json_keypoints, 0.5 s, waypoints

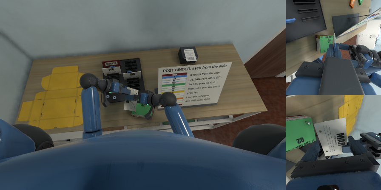R 367 50 174, 27 73 -63, -12 67 73, 94. L 402 87 196, 12 -67 -73, -26 -73 63, 7. Base. Head 0 66. Camera 90 0 855, 41 0 -91, 0 -100 0
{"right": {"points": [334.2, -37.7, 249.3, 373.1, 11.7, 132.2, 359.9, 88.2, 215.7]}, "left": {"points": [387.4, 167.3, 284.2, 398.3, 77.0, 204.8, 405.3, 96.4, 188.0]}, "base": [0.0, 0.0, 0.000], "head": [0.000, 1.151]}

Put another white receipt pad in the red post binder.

{"right": {"points": [338.7, -24.8, 240.1, 375.1, 37.4, 137.2, 367.1, 87.3, 191.2]}, "left": {"points": [386.9, 166.9, 284.6, 399.0, 79.4, 202.7, 404.4, 94.1, 190.3]}, "base": [0.4, 0.2, 0.000]}
